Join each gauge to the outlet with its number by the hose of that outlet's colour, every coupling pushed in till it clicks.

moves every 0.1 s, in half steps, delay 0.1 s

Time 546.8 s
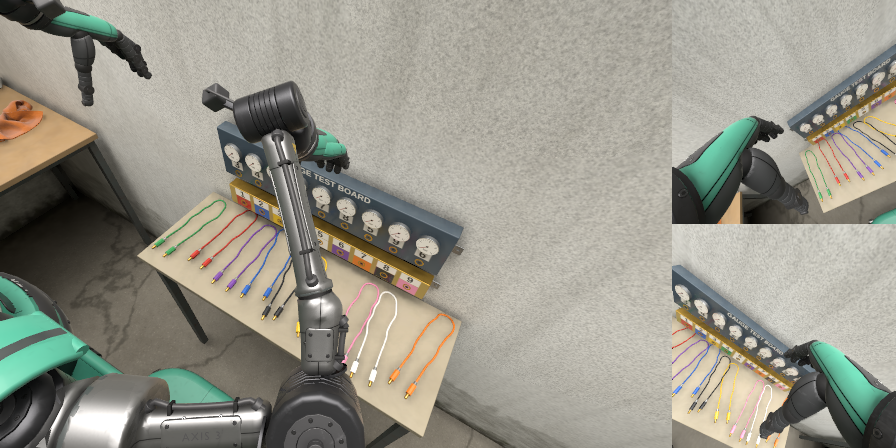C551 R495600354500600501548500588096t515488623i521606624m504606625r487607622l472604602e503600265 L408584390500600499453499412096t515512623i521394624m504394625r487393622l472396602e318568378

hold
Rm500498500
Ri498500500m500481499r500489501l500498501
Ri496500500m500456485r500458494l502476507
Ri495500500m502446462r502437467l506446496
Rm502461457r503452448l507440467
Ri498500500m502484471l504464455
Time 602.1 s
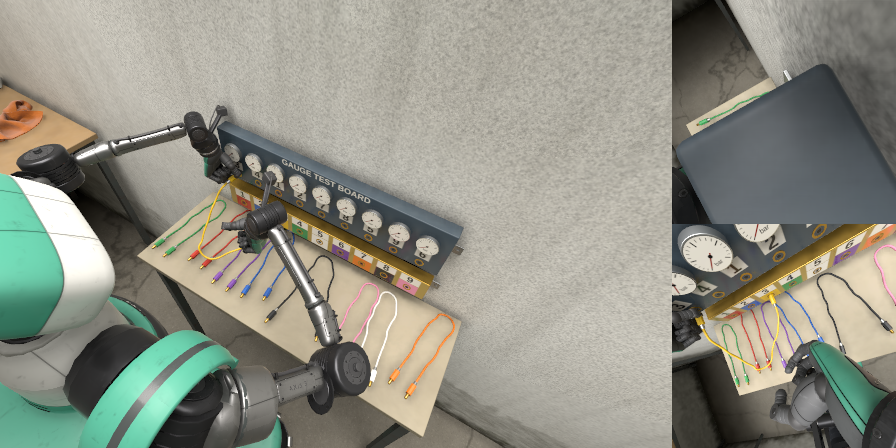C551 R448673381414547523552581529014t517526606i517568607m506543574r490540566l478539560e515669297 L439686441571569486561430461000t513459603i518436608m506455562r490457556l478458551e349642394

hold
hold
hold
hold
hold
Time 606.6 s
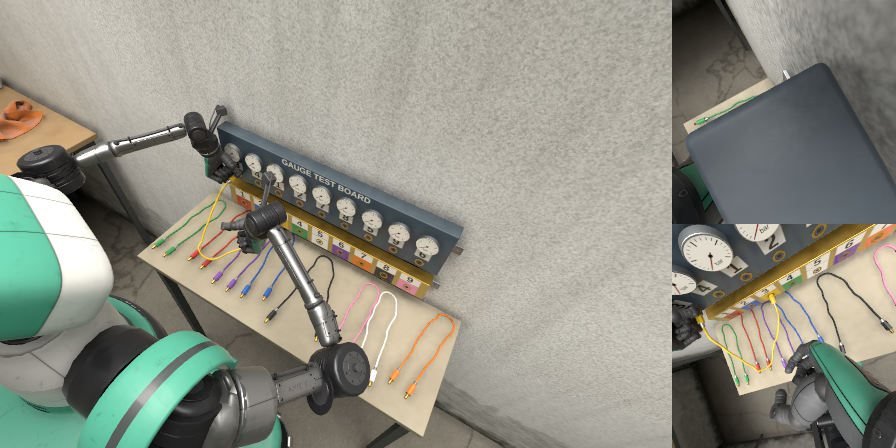C551 R448673381414547523552581529014t517526606i517568607m506543574r490540566l478539560e515669297 L440685442572569488560430461000t513457603i517434608m506455562r490457556l478458551e348643394

L500506496
L500506496
hold
hold
L496502498
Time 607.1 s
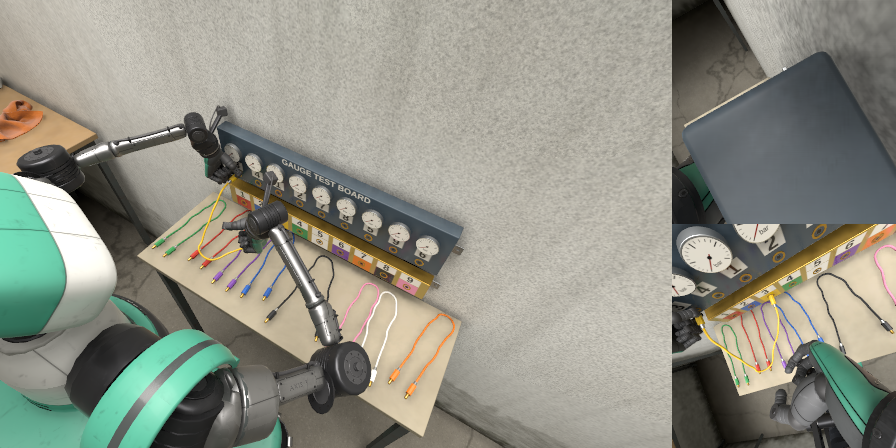C551 R448674381414546523551581529014t517526606i517568607m506543574r490540566l478539560e515669297 L440686441571569487560431460000t515458602i518435608m506455562r490457556l478458551e348643394

L492498501
L490496503
L488494503
L488494503
L488494503
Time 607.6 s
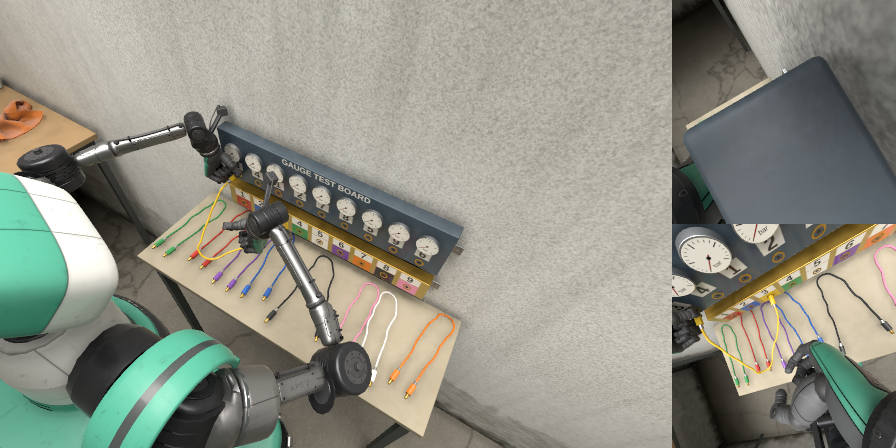C551 R448674381414546523551581529014t517526606i517568607m506543574r490540566l478539560e515669297 L440685441571569486560431460000t515458603i518435608m506455562r490457556l478458551e348643394

hold
hold
hold
L490498501502492500500t504487491i504520490
L488502499506484498500t500500499i500501500
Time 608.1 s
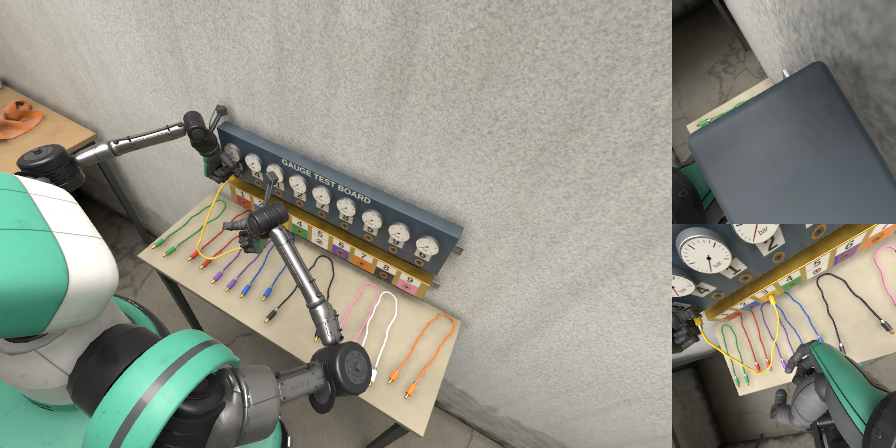C551 R448674381414546523551581529014t517526606i517568607m506543574r490540566l478539560e515669297 L439685441571569486560430461000t515458603i518435608m506455562r490457556l478458551e347643394

L490504495508482495500t500501500i500499500e478498496
L491506493508482495500i500497499
L494506495t500500499i500497499
L494504495t500500499i500497500
L496504494500498500500t500510502i499496500m500501504r500502504l501501503
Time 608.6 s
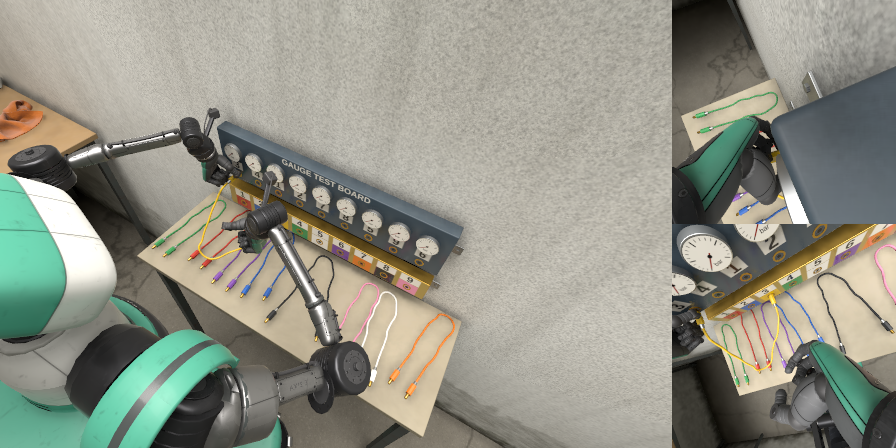C551 R448674381414546522551581529014t517526606i517568607m506543574r490540566l478539560e515669297 L438686441574568498563431464004t515463604i517432608m506455562r490457556l478458551e343643393

L493502493t501513503i499498500m500501506r500501504l500501503
L491500485t502513503i500501500m500500507r500502507l501502506
L488498479t502504500m500500506l500501503
L488498473m500500505r500499503l500500503
L488498475t500498499m500500504r500500502l500500502
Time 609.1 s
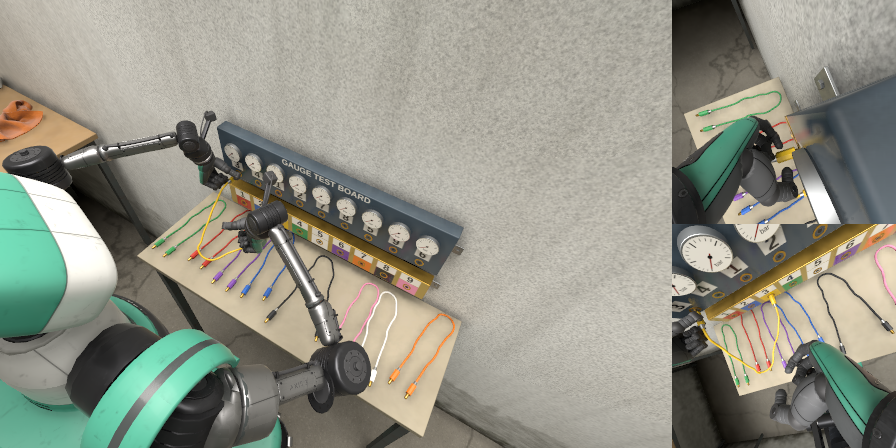C551 R448674381414546522551581529014t517526606i517568607m506543574r490540566l478539560e515669297 L436687437574568499563431465017t517476607i517431608m506456571r490460563l478460556e339643392

L493498485t500499500r500500502
Ll501500501
Lr500501501l501500501
hold
Lt500498500i500503500
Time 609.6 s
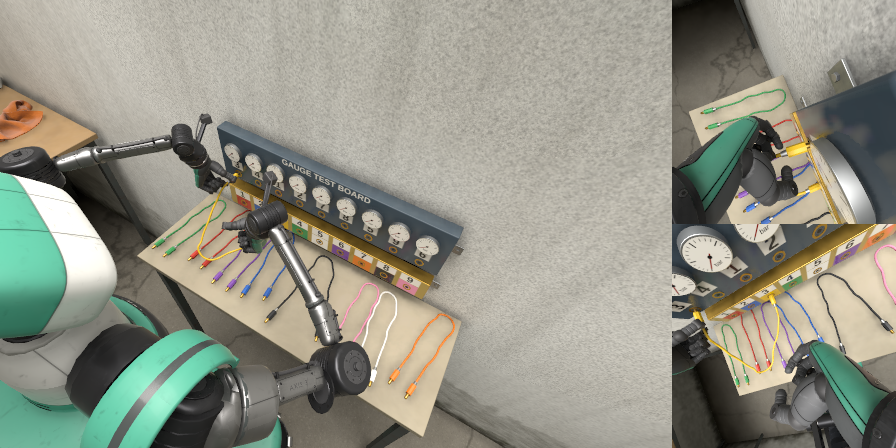C551 R448674381414546523551581529014t517526606i517568607m506543574r490540566l478539560e515669297 L435687435574568499563431465015t517474606i517432608m506456574r490460566l479460559e338643391

Lt501495500i501505500
Li501505500
Lt500497500i500505500
Li500505500
Lt500499500i501505500
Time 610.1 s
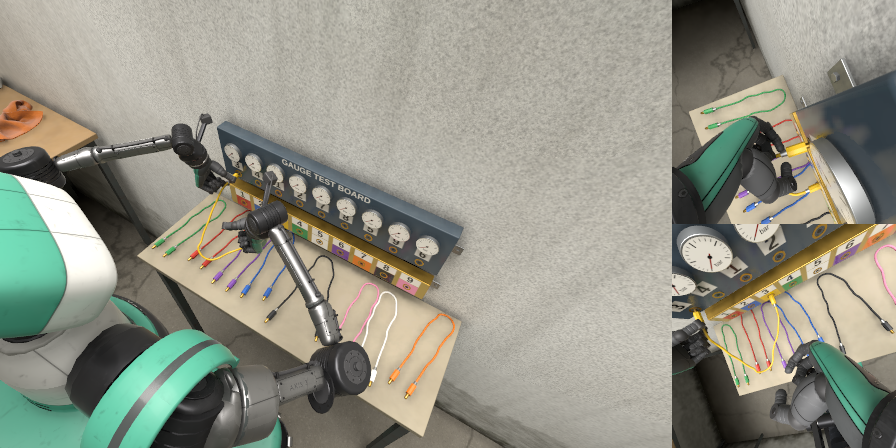C551 R448674381414547523551581529014t517526606i517568607m506543574r490540566l478539560e515669297 L434687435574568499563431465006t517469607i518439608m506456574r490460566l479460559e338643391

Lt500498500i500501499
Lt500496500
Lt500496500
Lt500496500
hold
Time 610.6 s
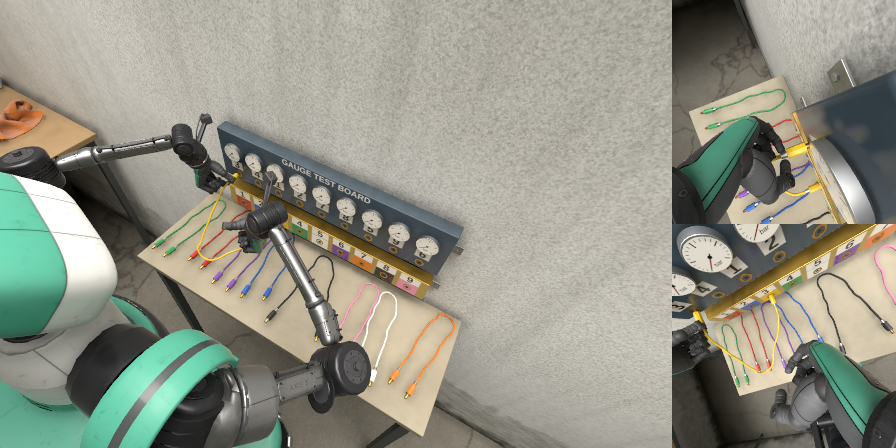C551 R448674381414546523551581529014t517526606i517568607m506543574r490540566l478539560e515669297 L435687435574568499563431465001t518464607i518439608m506456574r490460566l479460559e338643391

Lt500498500
Lt500498500
hold
Lt500498499
hold
Lt500498500
Lt500502500
Lt502489493i503512494m500500498r500499499l500500499
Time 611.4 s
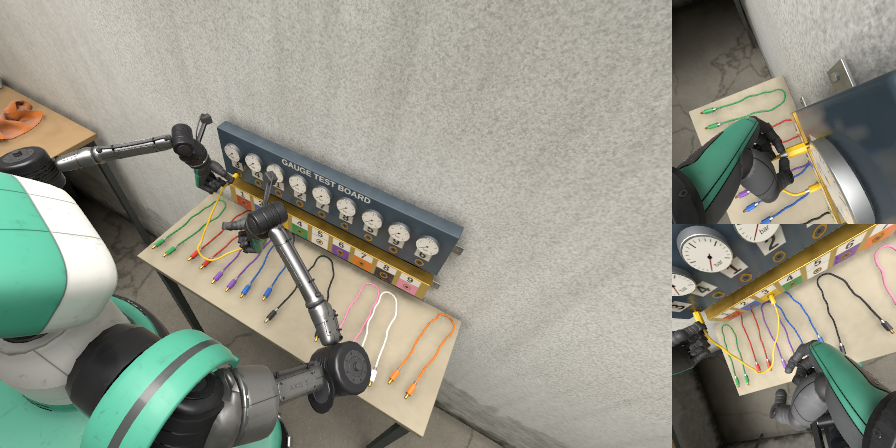C551 R448674381414546523551581529014t517526606i517568607m506543574r490540566l478539560e515669297 L435687435574568499563431465000t518461606i518439608m506456574r490460566l479460559e338643391

Lt504477482i505523484m500500497r500500497l500500497
Lt505471474i506528476m500500497
Lt505471475i505527477m500500497r500500497l501499498
L498498500i506527478m500500497r500500497l501499498
Lm500500497l501499498
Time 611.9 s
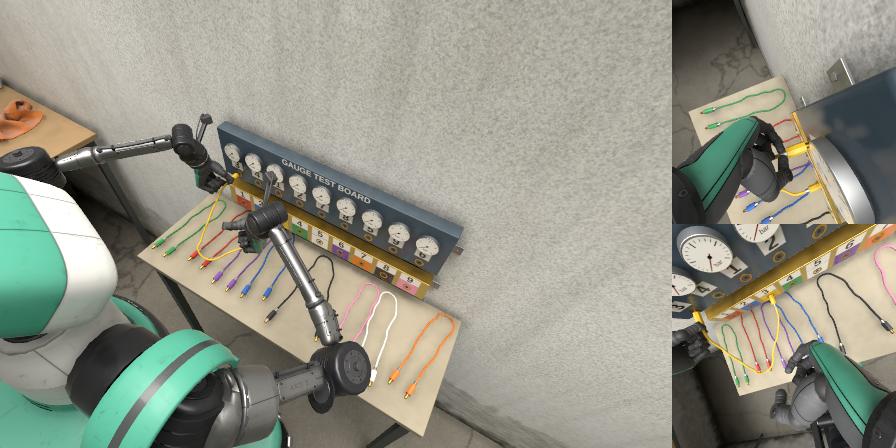C551 R448674381414546523551581529014t517526606i517568607m506543574r490540566l478539560e515669297 L435687434574568499563431465000t518458605i519442606m506456570r490460562l479460556e338643391

Li507528477m500500497r500500497l500500498
Lt506472474i507529477m500500497l500500498
Lm500500497r500499497l500500498
L500500504
L503498508m500500497l500499498
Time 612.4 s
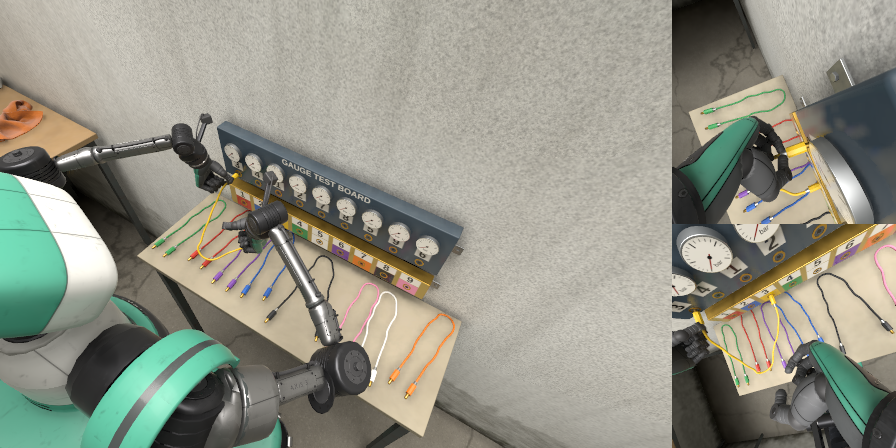C551 R448674381414546523551581529014t517526606i517568607m506543574r490540566l478539560e515669297 L435686435574568499563431465000t517458605i518442607m507456565r490459558l479459552e338643391

L505498510m500499498r500499499
L507496511
L507498513
L509496517t507472474r499499499
L512496519
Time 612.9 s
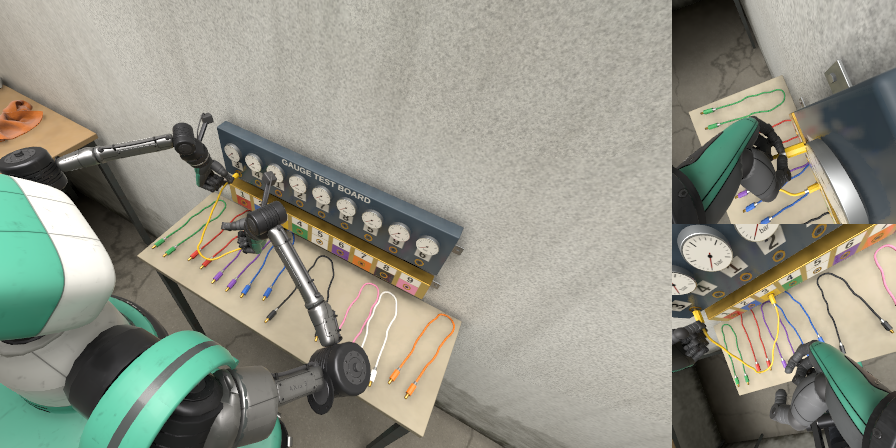C551 R448673381414547523552581529014t517526606i517568607m506543574r490540566l478539560e515669297 L435686435573568499563431465000t516457605i518441606m507455563r490458557l478458551e340643392

L512494521
hold
hold
L512496521
hold
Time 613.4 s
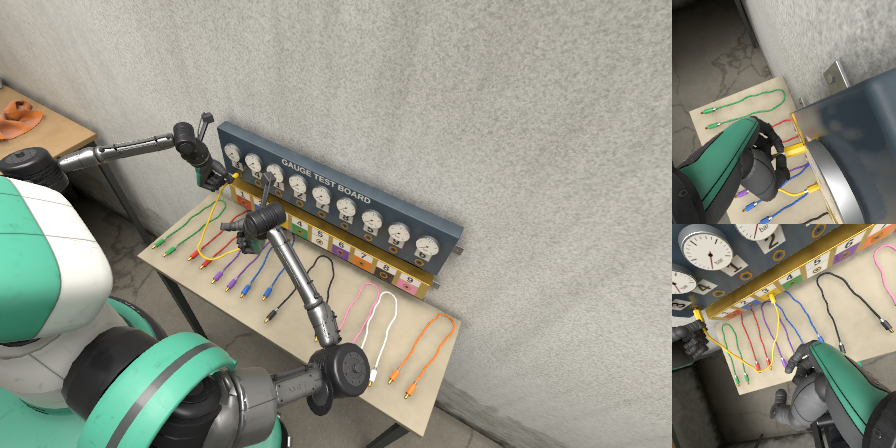C551 R447673380414547523552580529014t517526606i517568607m506543574r490540566l478539560e515669297 L435686435573568499564431466000t515456604i518440606m507455563r490458556l478458551e340643392

hold
L514494525
L516494527
L516494529
L517494531
hold
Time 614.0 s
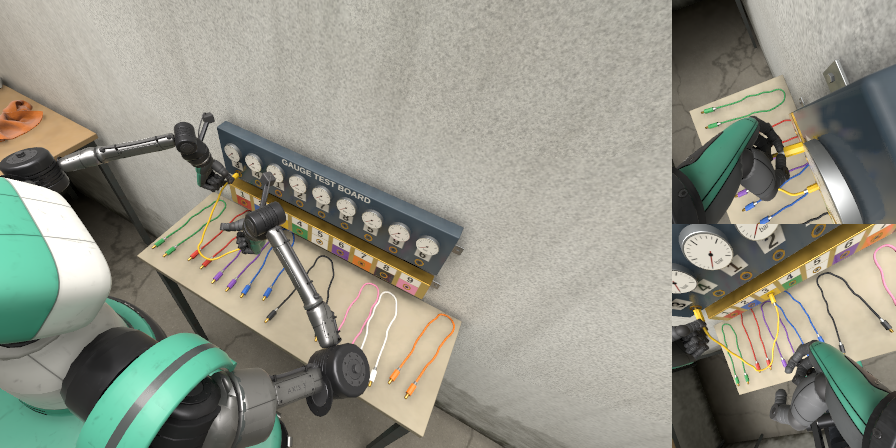C551 R447673380415547523552580530014t517526606i517568607m506543574r490540566l478539560e515669297 L435686435573568499564431466000t515455604i518439606m507455563r490458556l478458551e341643392

hold
L517492533
L519492535
hold
L519492537
Lt509475476r500499500
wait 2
L521490536
L523488536
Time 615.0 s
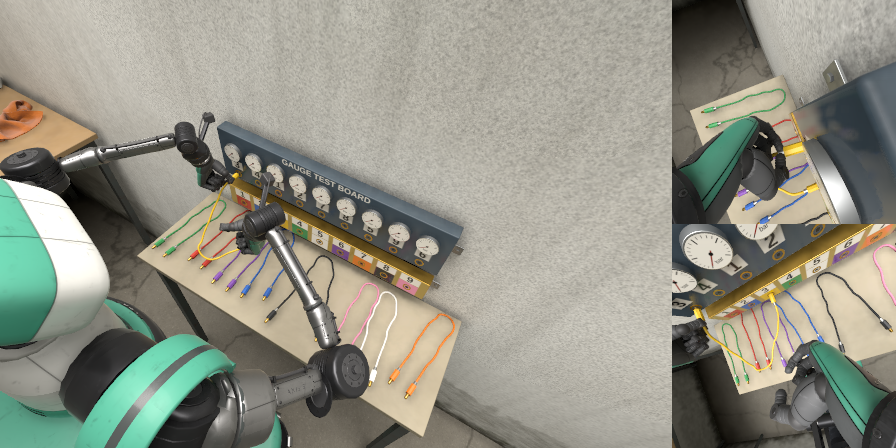C551 R447673380415547523552580530014t517526606i517568607m506543574r490540566l478539560e515669297 L436686435573568499564431467000t515455604i518438606m507455563r490457556l478458551e342644392

L521488536
L515490535
L509494531
L507498534
L507500534
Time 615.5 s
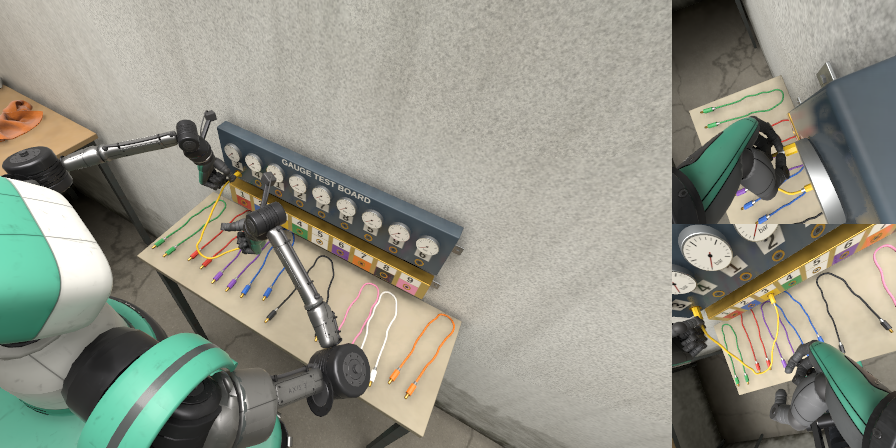C551 R448673380414547523552580529014t517526606i517568607m506543574r490540566l478539560e515669297 L437685436573568499564431466000t515455604i518438606m507455563r490457556l478458551e342643393

L507504534
L511506531
L512506529
L514506529
L516504527
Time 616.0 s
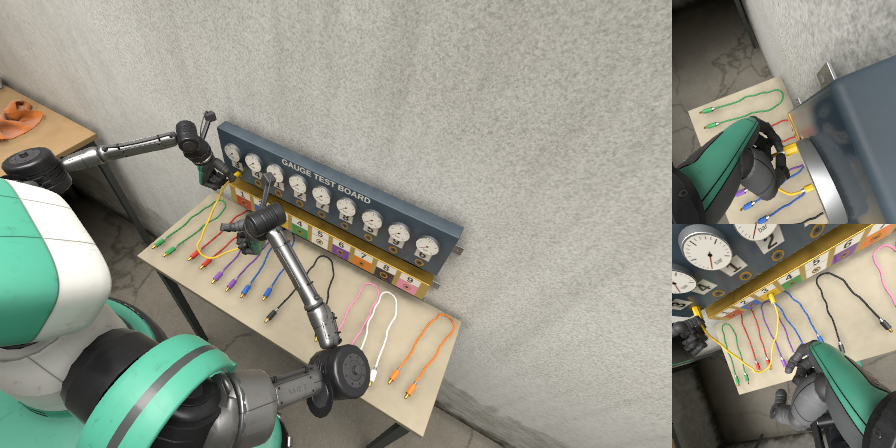C551 R447673380414547523552580530014t517526606i517568607m506543574r490540566l478539560e515669297 L437686436573568499564431466000t515455604i518438606m507455563r490457556l478458551e343644393

L516500527
L516498527
L514494529
L512494529
L510496529
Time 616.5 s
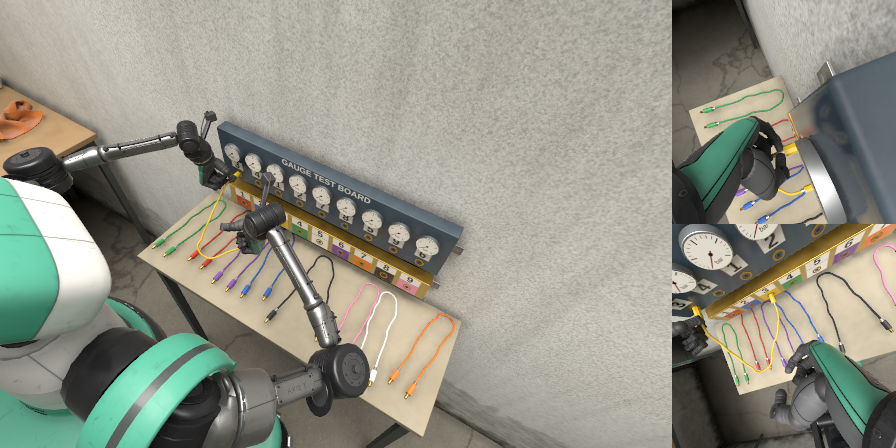C551 R447673380415547523552580529014t517526606i517568607m506543574r490540566l478539560e515669297 L437686436573568499564431466000t515454604i518438606m507455563r490457556l478458551e343643393

L510498529
L510500529
hold
hold
R507508509500490496500 L506500522t507478480i507530481m500500501l500500501
R509512509501478492500 L501502514t504492493i503518492m500501505r500501504l501501503e492492499
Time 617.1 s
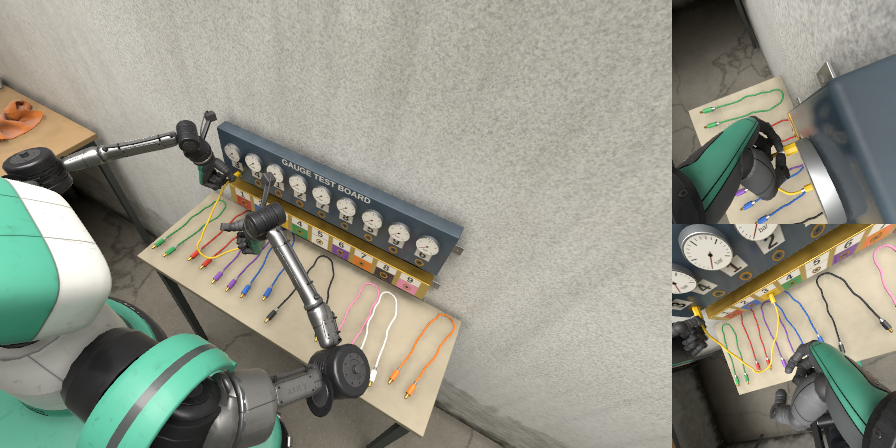C551 R448673380414547521552580531014t517526606i517568607m506543574r490540566l478539560e515669297 L437685436573568499564431466000t516455604i518438606m507455563r490457556l478458551e342644393

R513520509505466488500 L497504506t502511502i500501500m500502508r500504506l501502507
R514528503507458483500 L494502498t501518503i498492502m500500506r500501505l500502505
R520538498510448481500 Lt501518503i498490502m500500506r500500502
R524542494514440479500 L500500496m500501503r500500502l500500502
R525544492520436478500 Lt500503500i500498500m500500503r500500502
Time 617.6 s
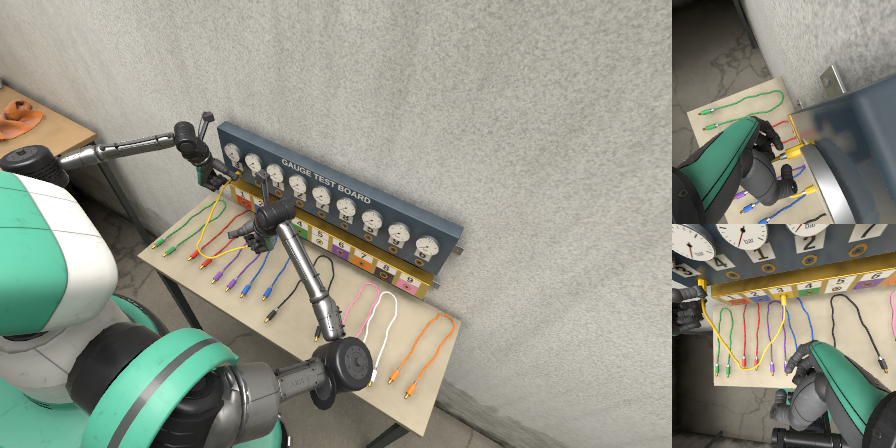C551 R452682380420559491545569556014t517526606i517568607m506543574r490540566l478539560e516667298 L436686437574568499563431465017t517476607i517432608m507457573r490459563l478461557e340643392

R523546492522434480500 L498498494500502500500t500499499r500500502
R524548494525434484500 L487494485500506502500t500498499r500500502l501500501
R524550494525434488500 L474490472502510502500
R525550492527436490500 L461486459504520504500
R525550492530436494500 L456488447506530505500r500500501
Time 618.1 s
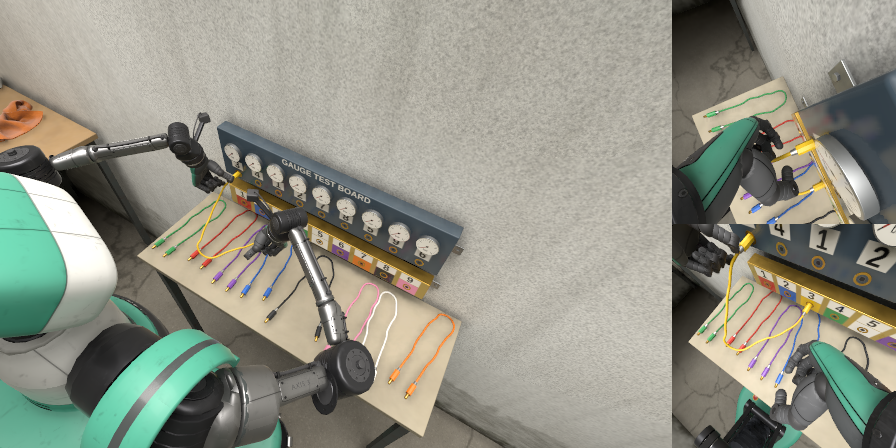C551 R460696377445576464507547588014t517526606i517568607m506543574r490540566l478539560e517668296 L429684430572569493560433457016t518475606i517431608m507456574r490460565l479461559e333642390

R525548492530434498500 L457496439509544507500
R523550492530434502500 L465504439511556509500
R523552492531434506500 L477512446513564511500
R524554494529436508500 L488518455515566509500
R524556494527436510500 L497524460517568507500
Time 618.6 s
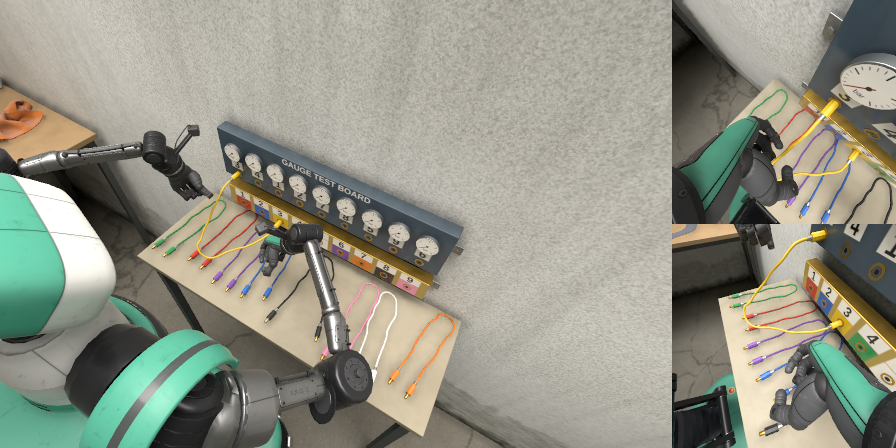C551 R467708375464584459459525587014t517526606i517568607m506543574r490540566l478539560e515671293 L422686416559575470538442428016t517474606i517431608m507456574r490460566l479461559e322640384

R522556494525438512500 L503528466516568505500e487498493
R520556494521444514500 L508530469516568503500
R516556495517452515500 L510530471518570501500
R512552495513460513500 L512532473518570497500
R508550495509468509500 L514534475518568495500
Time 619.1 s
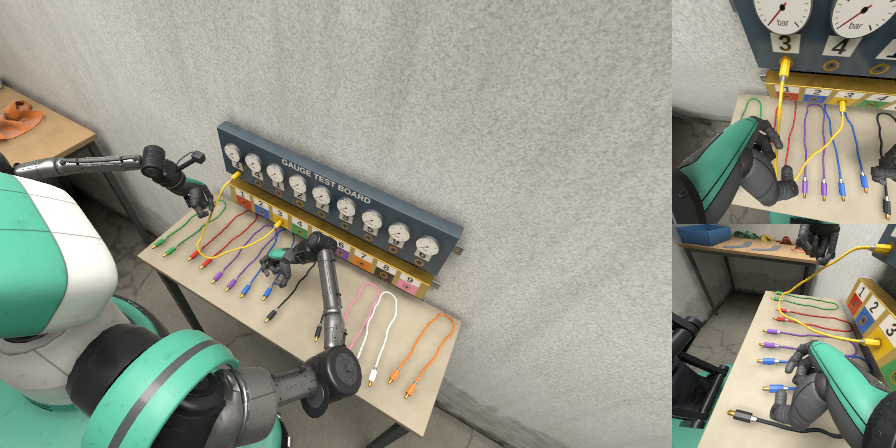C551 R472723373473587459422505562014t517526606i517568607m506543574r490540566l478539560e510675297 L423694407534582454487455411016t517474606i517431608m507456574r490460566l479461559e321642383

R504544498506478505500 L516534475515568493500
R502536500504486504500 L518534474515568491500
R502520500 L518536476515568489500i500501500
R502508500 L518536474513570487500
R500500500 L518534474511570487500
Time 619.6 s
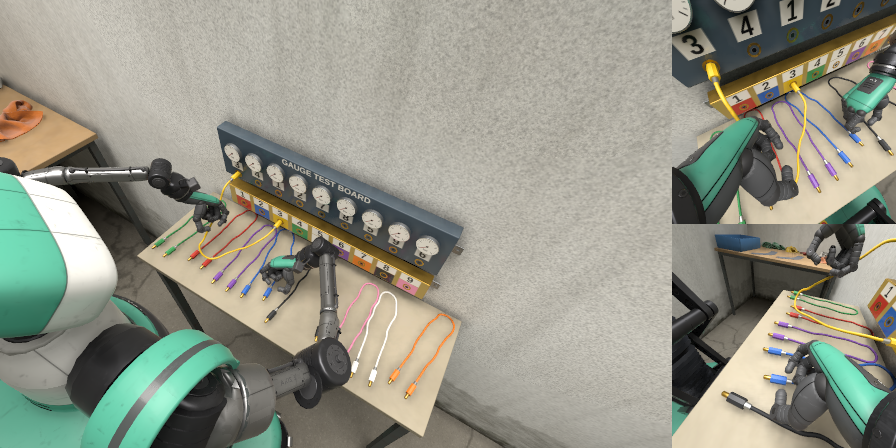C551 R472731373475588459415500552014t517526606i517568607m506543574r490540566l478539560e507677301 L427704401512586451434470431015t517474606i517432608m507456574r490460566l479461559e323646383

L518534474509568485500e521516508
L518534476509568483500
L516536477506568481500
L516536475503568482500
L516532477501564484500
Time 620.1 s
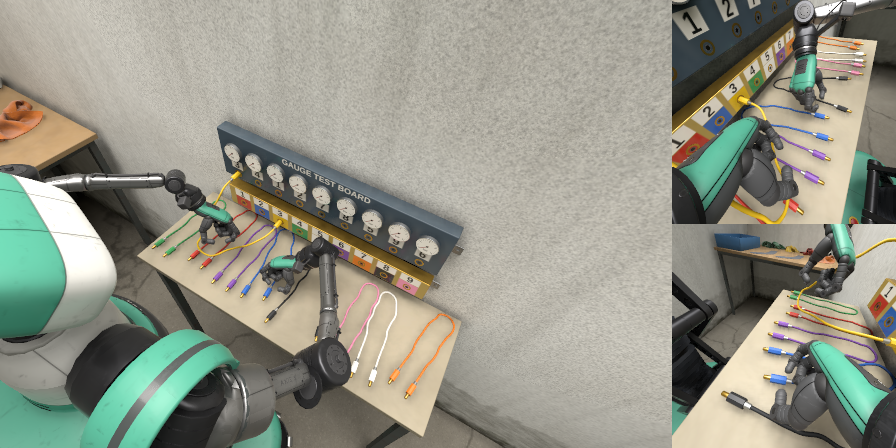C551 R472731373475588459415500553014t517526606i517568607m506543574r490540566l478539560e507677301 L430713394496588453403486481015t517474606i517432608m507456574r490460566l479461559e331653386

L516528479499558486500
L512524481497552486500
L511520483497544488500
L507516487497536490500
L505510492498528494500
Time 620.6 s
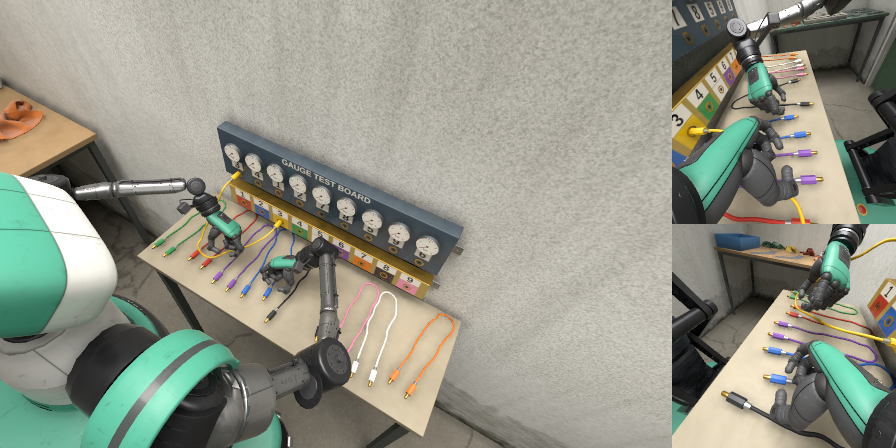C551 R472731373475588459415500553014t517526606i517568607m506543574r490540566l478539560e507677301 L433719390486588455404498527015t517474606i517432608m507456574r490460566l479461559e342660387

L504506496498522496500
L502502498500512496500
hold
L500500500500500500500
hold
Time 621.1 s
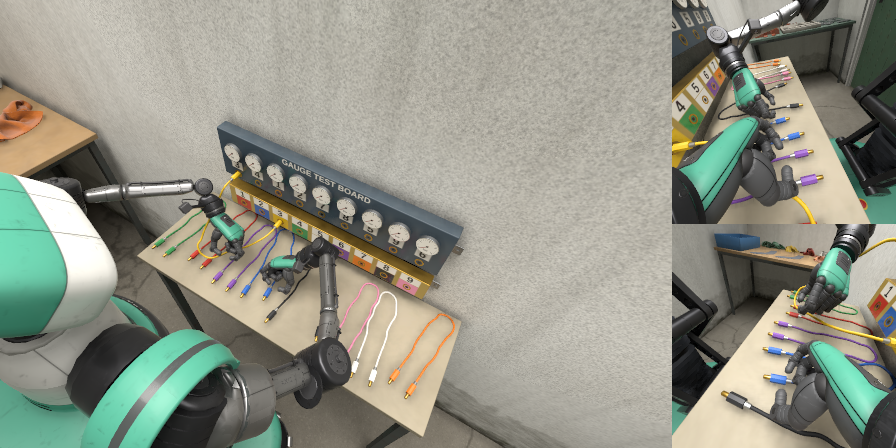C551 R472731373475588459415500553014t517526606i517568607m506543574r490540566l478539560e507677301 L434719390484588456406500534015t517474606i517432608m507456574r490460566l479461559e345661387

hold
hold
R490510501502486500500
R480522500502472500500
R474530500500466500500
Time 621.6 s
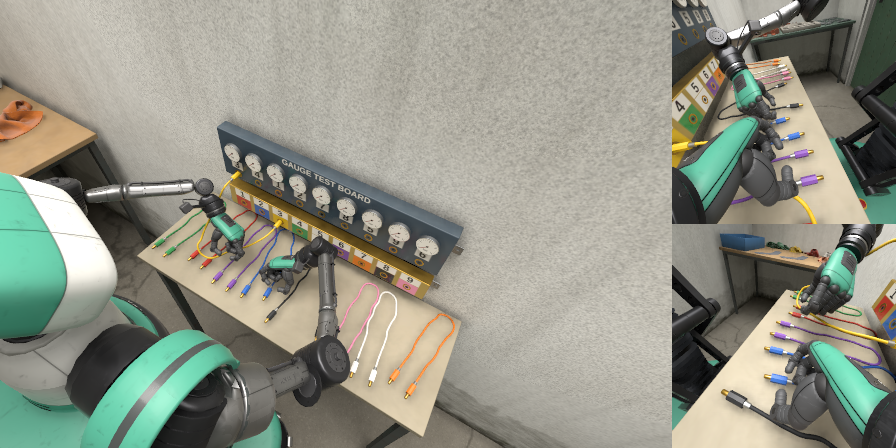C551 R471733373479588458410500544014t517526606i517568607m506543574r490540566l478539560e504677304 L434719389484588456406500534015t517474606i517432608m507456574r490460566l479461559e346661388

R478532502500470500500 L498500500
R484532501500478500500
R490530499502486500500
R496524498
R498516500
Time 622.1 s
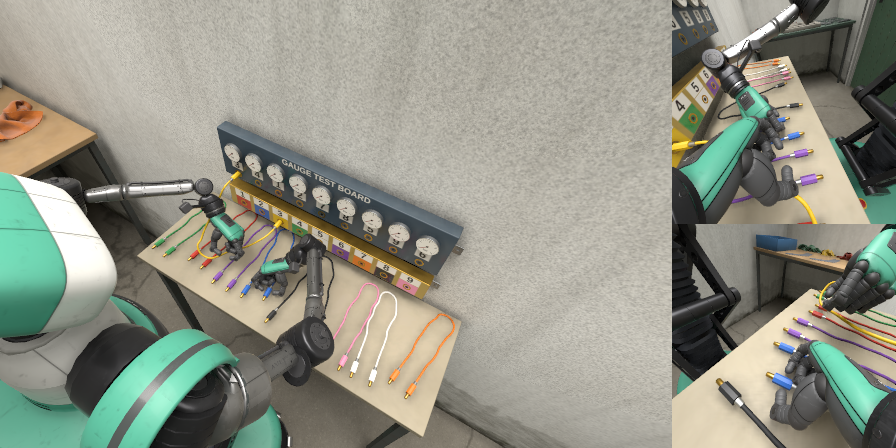C551 R467741373487588455404500528014t517526606i517568607m506543574r490540566l478539560e497677311 L434719390484588456406500534015t517474606i517432608m507456574r490460566l479461559e345661388

R500508500
hold
Rt499500500
Rm500500502
hold
Rt499503500i500498500
Rt499508500i501492500m500500501
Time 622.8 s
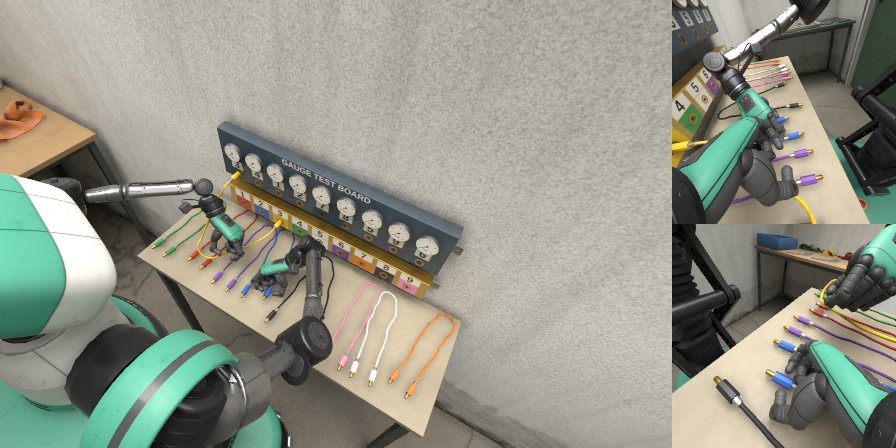C551 R467741373487589456404500528014t518526606i517568607m506543574r490540566l478539560e497677312 L433719389484588456406500534015t517474606i517432608m507456574r490460566l479461559e345661387

Rt500509498i501495498l501500499
R500502498t501518492i503484491m500500498r500500498l501501498
R500502498t503527483i505477483m500500497r500500497l501500497
Rt504529481i506476483m500500497r500500497l501500497
Rt503525484i505477484m500500497r500500497
